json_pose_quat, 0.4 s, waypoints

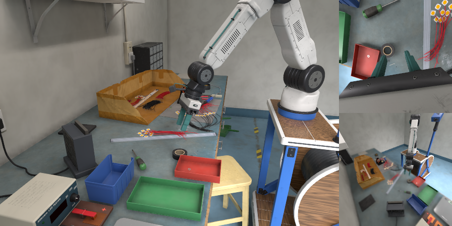R 744 323 123, 28 16 -94, 49 -87 0, 49. Camera 567 1207 538, 23 -90 -37, -97 -25 0
{"arm": {"position": [0.744, 0.323, 0.123], "rotation": [0.043, -0.954, -0.250, -0.160], "gripper": 0.049}}

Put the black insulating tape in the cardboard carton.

{"arm": {"position": [0.742, 0.330, 0.105], "rotation": [0.059, -0.913, -0.379, -0.142], "gripper": 0.087}}
